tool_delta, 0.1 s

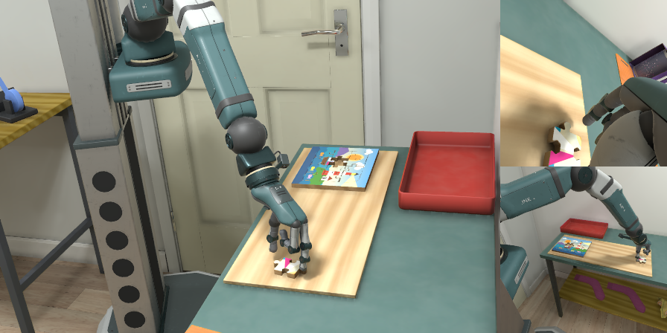R 4 656 1015, -10 99 -10, 58 -3 -81, 50, tips 15 2 124, 15 91 126, 7 43 74. Camera 699, -4 42 91, 99 10 0

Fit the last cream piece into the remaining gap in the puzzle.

R498499500501524534501t500500500i500500500m500500500
